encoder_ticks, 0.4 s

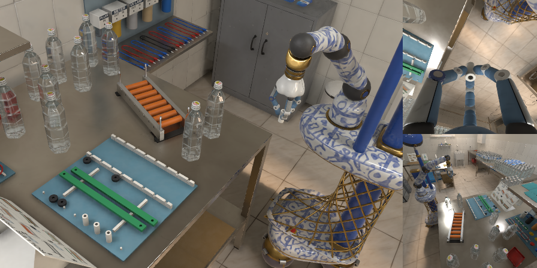R joints -62 38 39 42 -24 105 -94, 178 518 371, 0 1 -100, -100 -2 0, 13, tips 0 -14 146, 14 8 146, -12 7 145. Torso joints 577. Base. Camera -149 1598 1200, 38 -65 -66, -82 -56 9
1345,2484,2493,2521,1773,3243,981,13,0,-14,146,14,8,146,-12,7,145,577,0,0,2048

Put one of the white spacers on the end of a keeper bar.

1346,2483,2493,2523,1774,3243,981,0,1,-6,142,1,0,138,-5,3,141,577,0,-78,2047
